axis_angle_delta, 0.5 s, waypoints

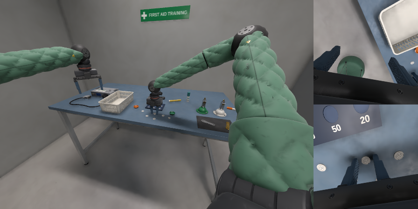R 709 -451 12, 0 0 -100, -82 -57 0, 32. L 894 -91 218, 0 0 -100, 0 -100 0, 110. Camera 138 -58 441, 72 -52 -46, -58 -81 0

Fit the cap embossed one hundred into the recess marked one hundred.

right position: 0.0 0.0 -0.1; rotation: -0.54 -0.84 0.02 0.3; gripper: 1.4
left position: 0.0 0.0 0.0; rotation: -0.79 -0.60 0.14 0.1
